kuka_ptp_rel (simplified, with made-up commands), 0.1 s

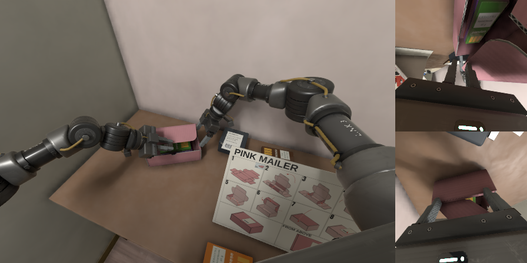R joints 84 24 -101 65 -55 20 49, 639 -142 86, 3 48 -88, -100 6 0, 100. L joints 66 29 -75 98 -45 -6 42, 558 2 148, 19 -76 -62, 93 -5 35, 20. Torso joints 757. Base. Camera 125 -17 654, 68 -15 -72, -22 -98 0

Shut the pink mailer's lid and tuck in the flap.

R: PTP_REL {A1 0.00, A2 0.03, A3 0.02, A4 0.08, A5 0.00, A6 -0.05, A7 0.03}
R: GRIP(100.0)
L: PTP_REL {A1 -0.93, A2 0.02, A3 -0.18, A4 -0.35, A5 0.89, A6 -0.34, A7 -1.01}
L: GRIP(20.5)
